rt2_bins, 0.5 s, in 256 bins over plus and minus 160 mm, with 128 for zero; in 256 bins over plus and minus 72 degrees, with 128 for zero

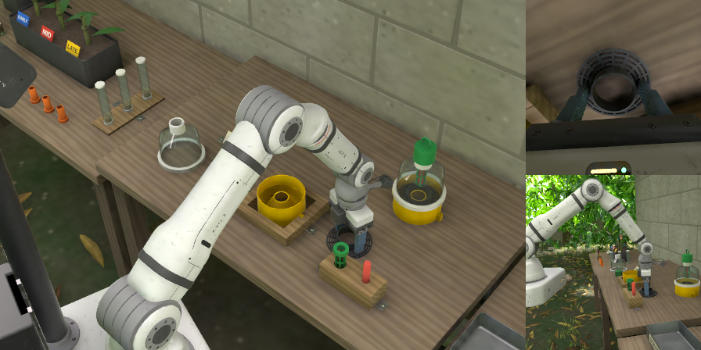R 609 165 18, 0 0 -100, 0 -100 0, 70. Camera -85 -791 1371, 32 64 -70, 88 -48 -4

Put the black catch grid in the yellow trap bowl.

0 128 128 135 128 128 128 132
